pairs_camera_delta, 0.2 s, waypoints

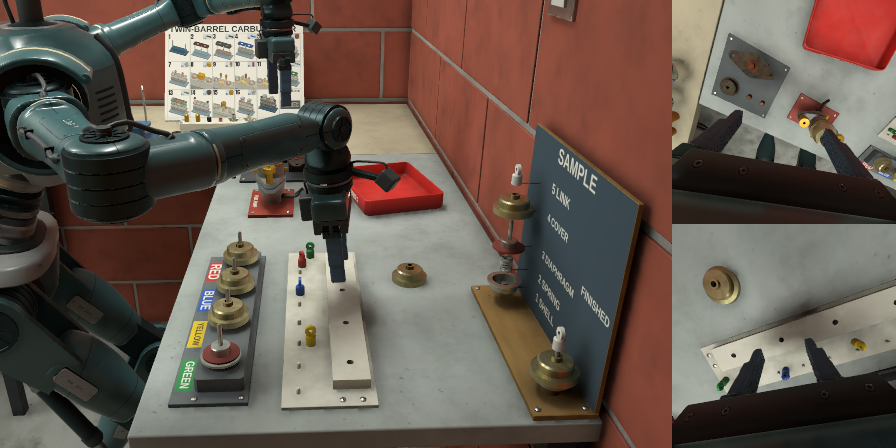R 5 57 937, 10 90 41, -7 42 -90, 57. L -119 -274 1338, 0 91 41, 30 39 -87, 110. Base. Camera 504, 0 -91 -41

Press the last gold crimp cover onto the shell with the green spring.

R: position x=+48 y=-9 z=+30 rotation rx=+0.3 ry=+1.0 rz=+2.7 | L: position x=+0 y=+1 z=+0 rotation rx=-0.1 ry=+0.0 rz=+0.0 | base forward=+0 left=+0 turn_left=+0.0
